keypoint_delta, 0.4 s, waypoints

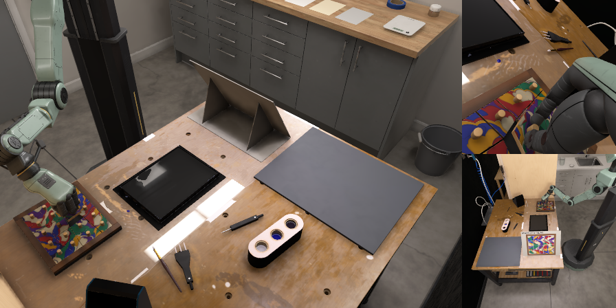R -514 953 739, 1 100 0, 92 -1 -40, 1, tips 20 40 149, 22 68 150, 8 53 86, -13 49 77. Base. Camera 1027, 0 69 72, 100 0 0

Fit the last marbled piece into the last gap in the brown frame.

R499519500503500498494500502t500502500i500498500m500500500r500500500 B500500500
